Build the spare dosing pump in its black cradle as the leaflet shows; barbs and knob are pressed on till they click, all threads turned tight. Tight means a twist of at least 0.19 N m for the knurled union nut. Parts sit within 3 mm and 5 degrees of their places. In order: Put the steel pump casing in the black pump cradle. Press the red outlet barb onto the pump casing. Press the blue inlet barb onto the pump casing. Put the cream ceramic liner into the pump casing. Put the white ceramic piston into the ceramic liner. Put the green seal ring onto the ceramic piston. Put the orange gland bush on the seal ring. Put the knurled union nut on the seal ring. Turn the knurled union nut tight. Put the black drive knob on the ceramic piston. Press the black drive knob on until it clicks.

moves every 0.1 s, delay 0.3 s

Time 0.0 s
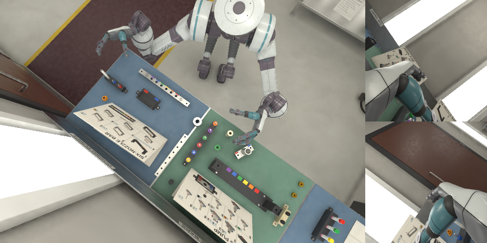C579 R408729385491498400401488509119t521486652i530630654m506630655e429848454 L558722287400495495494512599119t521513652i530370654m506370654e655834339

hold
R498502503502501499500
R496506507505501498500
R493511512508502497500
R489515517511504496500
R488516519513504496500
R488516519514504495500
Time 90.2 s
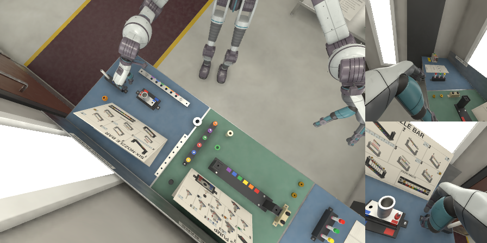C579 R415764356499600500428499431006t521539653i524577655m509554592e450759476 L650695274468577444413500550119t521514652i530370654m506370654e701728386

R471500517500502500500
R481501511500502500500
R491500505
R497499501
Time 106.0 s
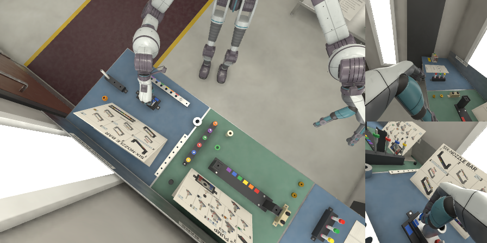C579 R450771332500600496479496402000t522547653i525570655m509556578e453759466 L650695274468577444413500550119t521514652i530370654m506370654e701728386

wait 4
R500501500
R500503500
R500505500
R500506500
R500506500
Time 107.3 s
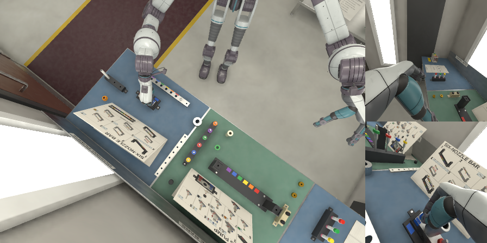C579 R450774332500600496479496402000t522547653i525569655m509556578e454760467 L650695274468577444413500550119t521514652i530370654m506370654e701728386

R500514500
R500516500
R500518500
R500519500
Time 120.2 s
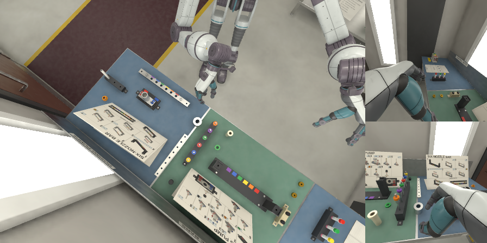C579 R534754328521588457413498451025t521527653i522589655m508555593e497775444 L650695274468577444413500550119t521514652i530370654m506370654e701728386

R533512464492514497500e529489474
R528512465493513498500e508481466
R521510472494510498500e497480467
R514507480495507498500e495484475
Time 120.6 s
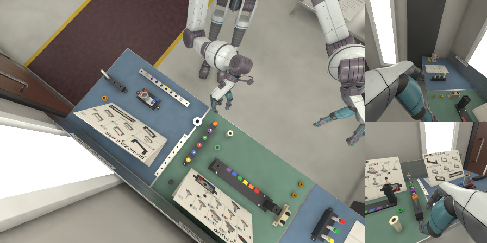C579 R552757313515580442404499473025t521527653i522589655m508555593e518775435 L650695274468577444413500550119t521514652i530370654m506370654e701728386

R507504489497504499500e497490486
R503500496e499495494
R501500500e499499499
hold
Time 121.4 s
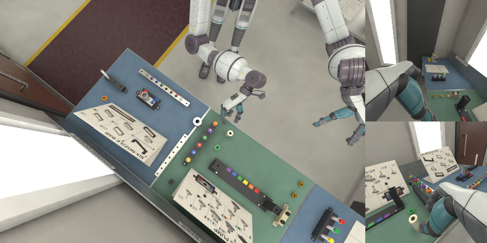C579 R563762300507574433401500490025t521527653i522589655m508555593e519766420 L650696274468577444413500550119t521514652i530370654m506370654e701728387

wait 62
R500504493
R501509486e496492490
R501512481e491487484
R501513479501500500500e496489485
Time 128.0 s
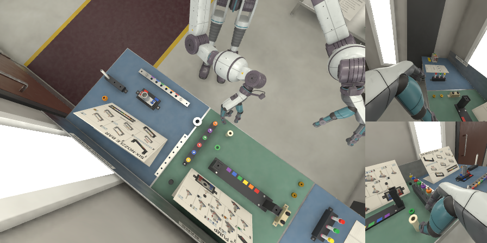C579 R562762300507574433401500490025t521527653i522589655m508555593e519766420 L650695274468577444413500550119t521514652i530370654m506370654e701728386

R501513481e502492489
R502511484t500503500i500497500e499491490
R502507485t500506500i500494500e497490490
R501508488i500494500e496491490
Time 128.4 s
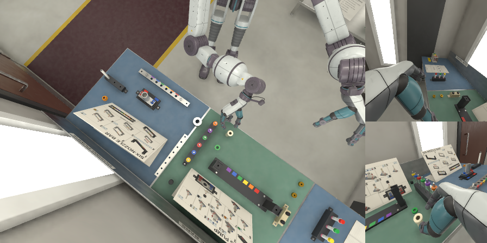C579 R563767292507574433401500490025t521527653i522589655m508555593e518762415 L650695274468577444413500550119t521514652i530370654m506370654e701728386

Rt500505500i501493500e496495494
R499501498t500504500i501494500
Rt500499500i500498500
Rt501506499i501493498m500500498
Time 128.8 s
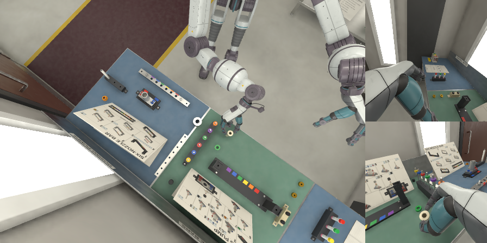C579 R564771286507574433401500490018t521532653i523584655m508555593e518758410 L650696274468577444413500550119t521514652i530370654m506370654e701728386

Rt501512497i501488496m500499496
Rt502517495i503484495
Rm500500496
R500499500t502517496m500500496
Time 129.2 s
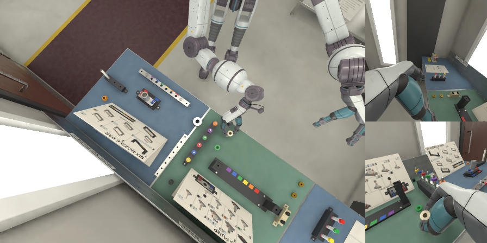C579 R564771285507574433401500490016t521532653i523581655m508555593e517757410 L650695274468577444413500550119t521514652i530370654m506370654e701728386

Ri502484496m500500496
Rm500500496
hold
Rm500500496
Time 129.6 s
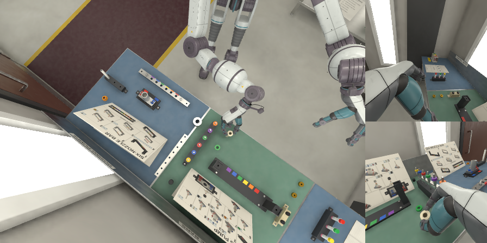C579 R563771285507574433401500490013t521534653i524580655m509554588e517757410 L650695274468577444413500550119t521514652i530370654m506370654e701728386

hold
Ri502484495m500500496
hold
hold
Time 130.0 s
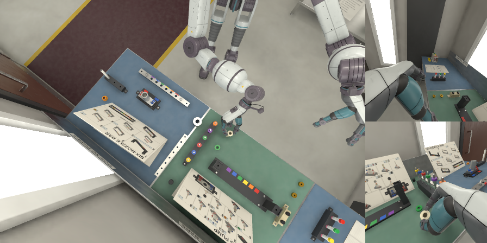C579 R564771285507574433401500490013t521534653i524580655m509554583e517757410 L650695274468577444413500550119t521514652i530370654m506370654e701728386

Rm500502499
hold
hold
hold
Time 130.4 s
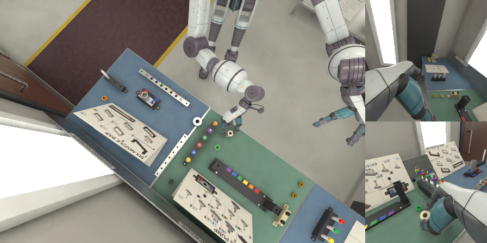C579 R564771285507574433401500490013t521533653i523580655m509554579e517757410 L650695274468577444413500550119t521514652i530370654m506370654e701728386

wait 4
R500490500
R499478500
R498464501e495491491
R496456503e493488488
R494449503e493485487
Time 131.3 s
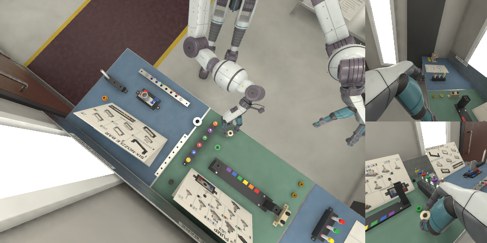C579 R563768285507574433401500490014t521533653i523580655m509556579e517757410 L650696274468577445413500550119t521514652i530370654m506370654e701728386

R492446503e494484486
R488447505e491484487
R483451509e487486489
R473457513e479490495
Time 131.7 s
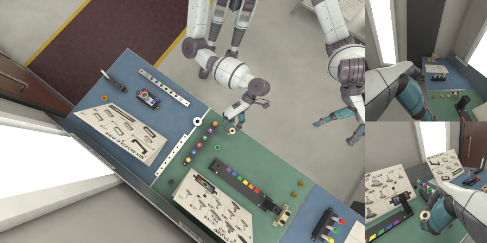C579 R561749286507574433401500490014t521533653i523580655m509556579e515752405 L650695274468577444413500550119t521514652i530370654m506370654e701728386

R464465518e472495502
R456478521500500500500e466502511
R453487524e462506517
R451496525e461509523
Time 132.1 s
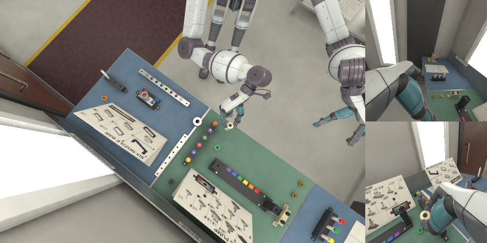C579 R552729291507574433401500490014t521533653i523580655m509556579e509746400 L650696274468577444413500550119t521514652i530370654m506370654e701728386

R451499525e461509526
R450500524e461507528
R450501525e462507529
R451500525500500500500e463506531
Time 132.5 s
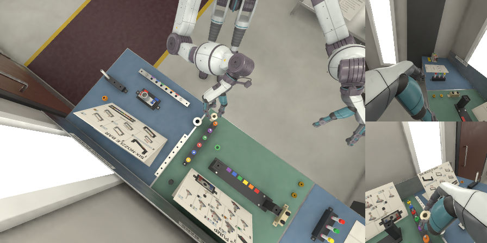C579 R532724301508574433401501489014t521533653i523580655m509556579e493748407 L650695274468577444413500550119t521514652i530370654m506370654e701728387

R451500525e464504532
R451499525e464502534
R451500525e465501535
R451500525e466500537
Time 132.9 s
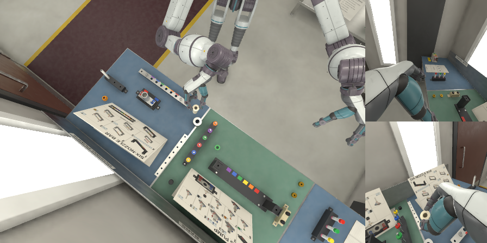C579 R510724312508574433401500489014t521533653i523580655m509556579e477752420 L650696274468577445413500550119t521514652i530370654m506370654e701728387

R450500525e467499539
R450500525e469497541
R451501525e470495542
R451500525e471493543
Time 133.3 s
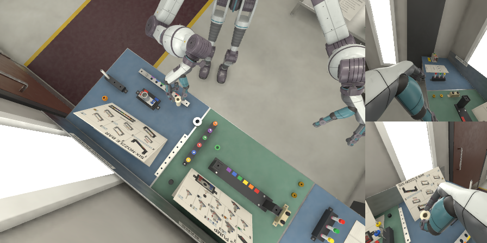C579 R489724322508574433401500489014t521533653i523580655m509556579e461752435 L650695274468577444413500550119t521514652i530370654m506370654e701728387

R451501526e472492545
R451501526e474491546
R451504525e477490548
R452512524e480491551
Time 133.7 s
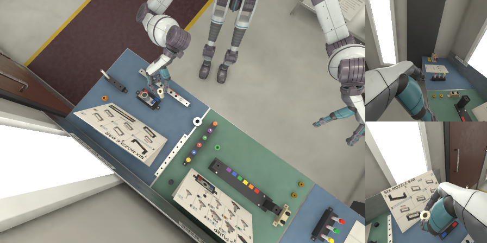C579 R467724333508574433401500489014t521533653i523580655m509556579e448750453 L650696274468577445413500550119t521514652i530370654m506370654e701728387

R455519523e485492552
R464528519e492496547
R473531514e497499539
R483529509t503517496
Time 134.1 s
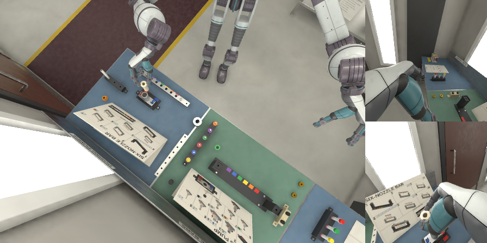C579 R446727343508574433401500489014t521533653i523580655m509556579e438746474 L650695274468577444413500550119t521514652i530370654m506370654e701728387

R491521505
R497509502
R500504501
hold
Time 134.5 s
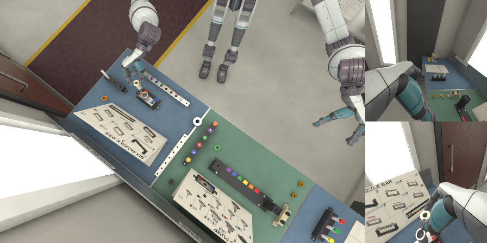C579 R436740349508574433401500489014t522533653i523580655m509556579e435745491 L650696274468577445413500550119t521514652i530370654m506370654e701728387

hold
hold
hold
hold
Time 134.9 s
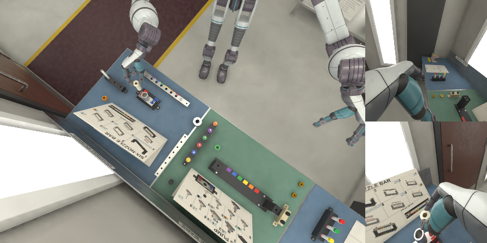C579 R435741349508574433401500489014t522533653i523580655m509556579e436746493 L650695274468577444413500550119t521514652i530370654m506370654e701728386

hold
R500500500
hold
hold
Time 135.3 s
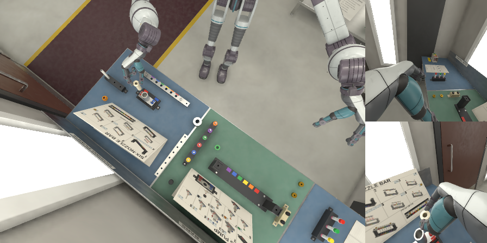C579 R435741349508574433401500489014t522533653i523580655m509556579e436746493 L650695274468577444413500550119t521514652i530370654m506370654e701728386

hold
hold
hold
hold
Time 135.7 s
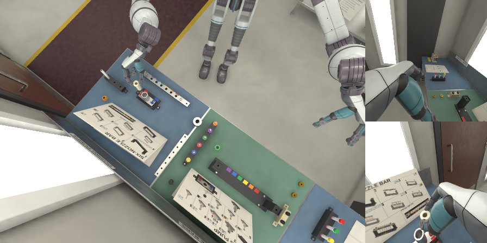C579 R435741349508574433401500489014t522533653i523580655m509556579e436746493 L650695274468577444413500550119t521514652i530370654m506370654e701728386

hold
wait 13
R505500493
R511500486
R515501482
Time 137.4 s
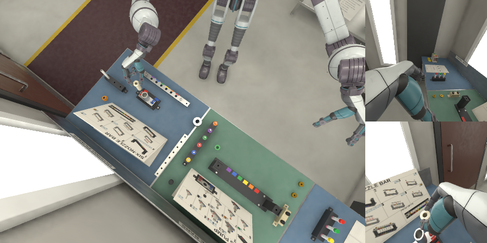C579 R435741349508574433401500489014t522533653i523580655m509556579e436746493 L650695274468577444413500550119t521514652i530370654m506370654e701728386

R515502481
R511504486
R505507493e502502494
R502510499500499499500
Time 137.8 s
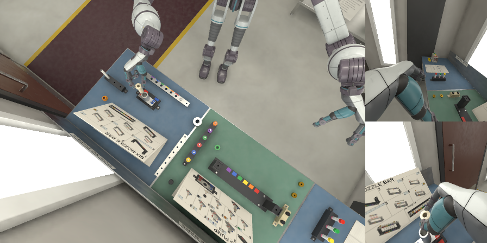C579 R439742344508574433401500489014t522533653i523580655m509556579e438748487 L650695274468577444413500550119t521514652i530370654m506370654e701728386

R500509501
R500505500500500500500
R500502500
hold
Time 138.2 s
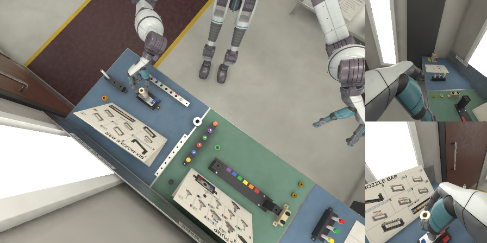C579 R442745340508574433401501489014t522533653i523580655m509556579e440750483 L650696274468577445413500550119t521514652i530370654m506370654e701728386

hold
Rt501517496
hold
hold
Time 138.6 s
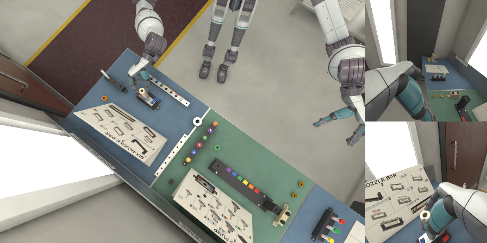C579 R442746340508574434401500489014t522533653i523580655m509556579e441751483 L650695274468577444413500550119t521514652i530370654m506370654e701728386

hold
R500510500
R500520500
R500528500
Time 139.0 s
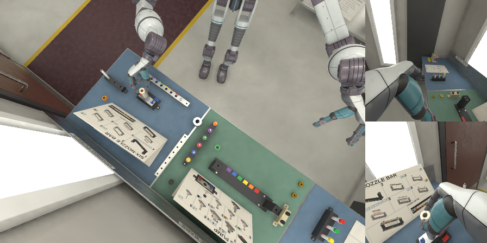C579 R442746341508574433401501489014t521533653i523580655m509556579e441751483 L650695274468577444413500550119t521514652i530370654m506370654e701728386

R500529500t502513497i502489497e506506509
R500525500t501504499i501496499e504504508
R501517501t500499500i500501500
R501508501
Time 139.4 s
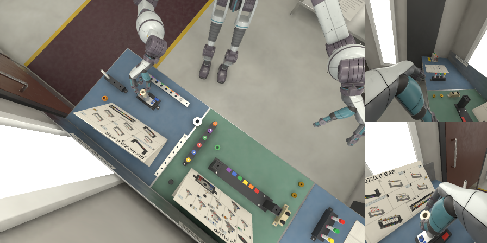C579 R442753340508574434401501489014t521533653i523580655m509556579e443753486 L650695274468577444413500550119t521514652i530370654m506370654e701728386

R500502500t500499500
Rt500499500i499500500
Rt500497500i499502500
Rt500493500i499508500m500499504
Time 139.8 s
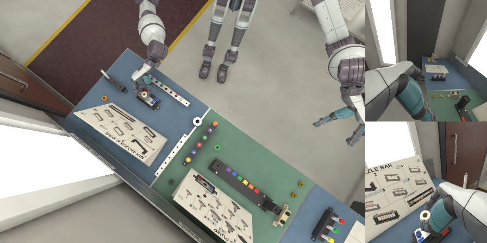C579 R442761341508574433401501489017t521532653i523582655m509556579e444755488 L650695274468577444413500550119t521514652i530370654m506370654e701728386

Rt500494500i499509499m500498508
Rt500497500i499506500m500498509
Ri500501500m500499509
Rm500500506
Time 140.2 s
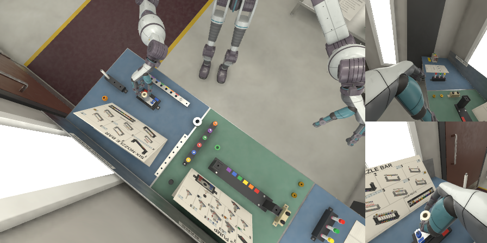C579 R442761340508574433401501489021t521529653i522585655m509556580e444755488 L650695274468577444413500550119t521514652i530370654m506370654e701728386

Rt500501500m500500503
Rm500501502
hold
hold
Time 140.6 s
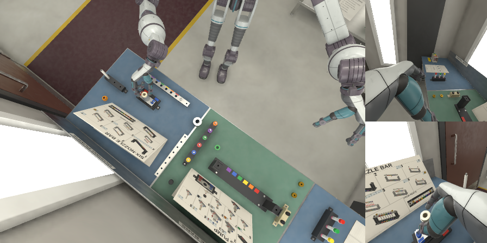C579 R442761340508574433401501489026t521526653i522590655m509554591e444755488 L650695274468577444413500550119t521514652i530370654m506370654e701728386

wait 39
R499495507
R497490515t500502500i500498500
R493485523500501500500t500505500i500494500
R486484529500503500500e487485525
